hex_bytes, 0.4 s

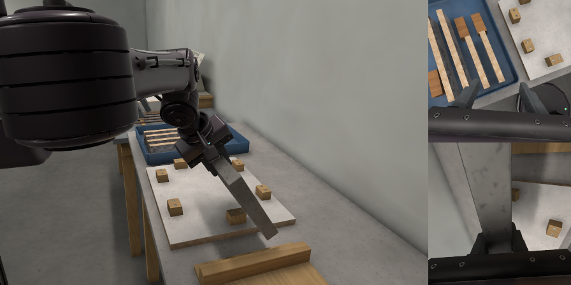R 21 313 645, 39 80 45, -79 54 -28, 30. L -247 321 1097, 46 88 -5, -10 0 -100, 69. Base. Camera 490, 1 37 93, 100 -2 0

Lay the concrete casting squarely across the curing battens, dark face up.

C3574276D833800803FF380780D7FD8008008005E8800800800
